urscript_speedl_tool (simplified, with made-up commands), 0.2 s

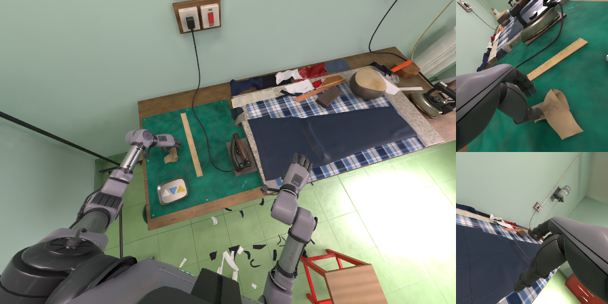R 271 638 176, 28 84 47, 46 -55 70, 96, tips 15 -12 123, 26 105 124, 5 106 125, -16 106 122, -40 102 103. L -327 835 339, -2 100 -1, -93 -2 -36, 33, tips 15 -24 124, 23 -72 125, 5 -73 125, -13 -69 121, -33 -70 109. Base. Camera 883, 0 93 36, 100 0 0

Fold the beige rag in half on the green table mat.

right: speedl(in_tool([0.000, 0.000, 0.000, 0.00, 0.00, 0.00]), a=5)
right: rq_move(0)
right: set_thumb([0.000, 0.000, 0.000])
right: set_index([0.000, 0.000, 0.000])
right: set_middle([0.000, 0.000, 0.000])
right: set_ring([0.000, 0.000, 0.000])
right: set_little([0.000, 0.000, 0.000])
left: speedl(in_tool([0.048, 0.006, -0.021, -0.10, 0.02, -0.44]), a=5)
left: rq_move(170)
left: set_thumb([0.000, 0.000, 0.000])
left: set_index([0.000, 0.000, 0.000])
left: set_middle([0.000, 0.000, 0.000])
left: set_ring([0.001, -0.008, 0.000])
left: set_little([-0.003, -0.007, 0.000])
set_base([0.000, 0.000, 0.00])
